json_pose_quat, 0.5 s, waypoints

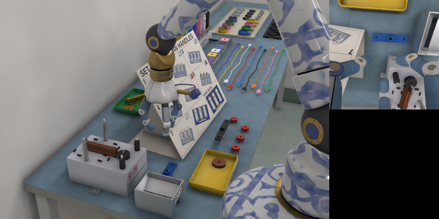R 493 -84 147, -1 -1 -100, 23 97 -1, 46, tips 0 -31 147, 27 15 147, -27 15 147. Base. Camera -33 666 714, 50 -72 -49, -82 -57 0
{"arm": {"position": [0.493, -0.084, 0.147], "rotation": [0.004, -0.114, -0.993, 0.004], "gripper": 0.046, "thumb": [0.000, -0.031, 0.147], "index": [0.027, 0.015, 0.147], "middle": [-0.027, 0.015, 0.147]}, "base": [0.000, 0.000, 0.000]}

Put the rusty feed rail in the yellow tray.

{"arm": {"position": [0.612, 0.024, 0.129], "rotation": [0.000, 0.097, -0.995, 0.002], "index": [0.026, 0.015, 0.147], "middle": [-0.026, 0.015, 0.147]}}
